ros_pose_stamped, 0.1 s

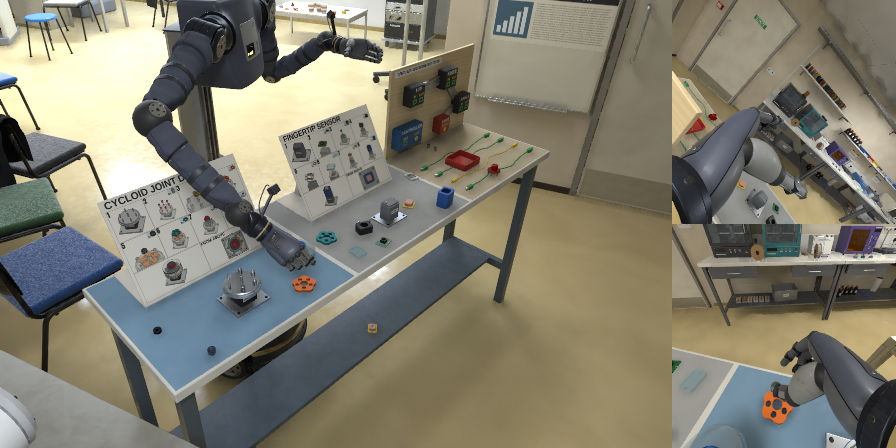R 451 -550 113, 36 46 -81, 81 -58 3, 16, tips 15 25 124, 15 69 125, 6 44 74, -10 40 66, -21 39 59. L 461 167 465, 35 -93 -7, -94 -35 -6, 96, tips 15 12 123, 21 -106 124, 4 -106 125, -13 -107 122, -28 -104 102. Base. Camera 766 -1610 963, -18 81 -56, 97 22 1
right_pose: {position: {x: 0.4509, y: -0.5496, z: 0.1126}, orientation: {x: -0.845, y: -0.438, z: -0.280, w: 0.128}}
right_gripper: {position: 0.0165}
right_thumb: {thumb_x: 0.0154, thumb_y: 0.0250, thumb_z: 0.1243}
right_index: {index_x: 0.0152, index_y: 0.0691, index_z: 0.1252}
right_middle: {middle_x: 0.0064, middle_y: 0.0439, middle_z: 0.0739}
right_ring: {ring_x: -0.0097, ring_y: 0.0399, ring_z: 0.0656}
right_little: {little_x: -0.0212, little_y: 0.0394, little_z: 0.0594}
left_pose: {position: {x: 0.4606, y: 0.1670, z: 0.4652}, orientation: {x: 0.589, y: -0.433, z: 0.572, w: 0.371}}
left_gripper: {position: 0.0960}
left_thumb: {thumb_x: 0.0150, thumb_y: 0.0120, thumb_z: 0.1231}
left_index: {index_x: 0.0211, index_y: -0.1056, index_z: 0.1242}
left_middle: {middle_x: 0.0040, middle_y: -0.1062, middle_z: 0.1253}
left_ring: {ring_x: -0.0126, ring_y: -0.1069, ring_z: 0.1215}
left_little: {little_x: -0.0282, little_y: -0.1044, little_z: 0.1022}
base: {forward: 0.0000, left: 0.0000, turn_left: 0.000}

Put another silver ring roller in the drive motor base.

right_pose: {position: {x: 0.4518, y: -0.5486, z: 0.1134}, orientation: {x: -0.845, y: -0.438, z: -0.280, w: 0.128}}
right_gripper: {position: 0.0168}
right_thumb: {thumb_x: 0.0155, thumb_y: 0.0247, thumb_z: 0.1244}
right_index: {index_x: 0.0151, index_y: 0.0693, index_z: 0.1251}
right_ring: {ring_x: -0.0098, ring_y: 0.0398, ring_z: 0.0656}
right_little: {little_x: -0.0209, little_y: 0.0394, little_z: 0.0589}
left_pose: {position: {x: 0.4596, y: 0.1674, z: 0.4650}, orientation: {x: 0.589, y: -0.433, z: 0.572, w: 0.371}}
base: {forward: -0.0001, left: 0.0000, turn_left: 0.114}
